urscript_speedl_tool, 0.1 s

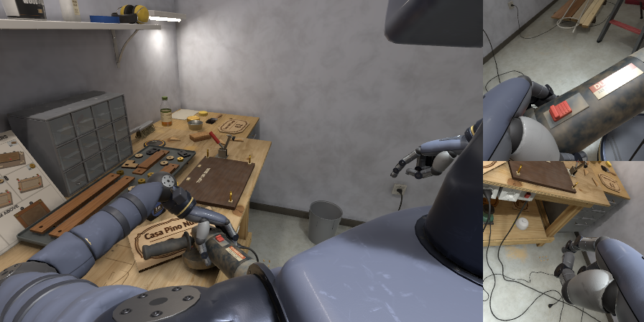R 438 313 538, 0 100 0, -55 0 84, 0, tips 33 78 94, 29 110 121, 5 40 64, -10 38 59, -22 37 54. L -32 505 489, 23 85 -47, -89 0 -45, 48, tips 19 -13 124, 19 -78 125, 3 -74 125, -13 -71 122, -29 -88 110. Base. Camera 586, 2 45 90, 100 -4 0

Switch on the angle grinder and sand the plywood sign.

speedl(in_tool([0.000, 0.000, 0.000, 0.00, 0.00, 0.00]), a=5) # right
rq_move(255) # right
set_thumb([0.000, 0.000, 0.000]) # right
set_index([0.000, 0.000, 0.000]) # right
set_middle([0.000, 0.000, 0.000]) # right
set_ring([0.000, 0.000, 0.000]) # right
set_little([0.000, 0.000, 0.000]) # right
speedl(in_tool([-0.013, -0.126, -0.007, 0.00, 0.00, 0.00]), a=5) # left
rq_move(169) # left
set_thumb([0.000, 0.000, 0.000]) # left
set_index([0.000, 0.000, 0.000]) # left
set_middle([0.000, 0.000, 0.000]) # left
set_ring([0.000, 0.000, 0.000]) # left
set_little([0.000, 0.000, 0.000]) # left
set_base([0.000, 0.000, 0.00])
